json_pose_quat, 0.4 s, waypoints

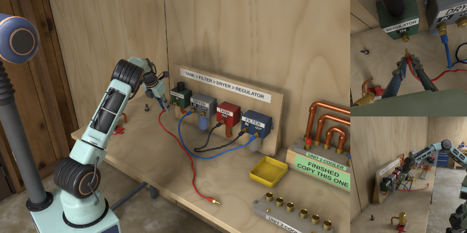R 618 392 163, 41 10 -91, 24 -97 0, 16. Base. Camera -163 -827 992, 48 70 -52, 81 -59 -4
{"arm": {"position": [0.618, 0.392, 0.163], "rotation": [0.027, -0.969, -0.120, -0.212], "gripper": 0.016}, "base": [0.000, 0.000, 0.000]}

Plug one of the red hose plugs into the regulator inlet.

{"arm": {"position": [0.636, 0.391, 0.167], "rotation": [0.026, -0.970, -0.120, -0.212], "gripper": 0.000}}
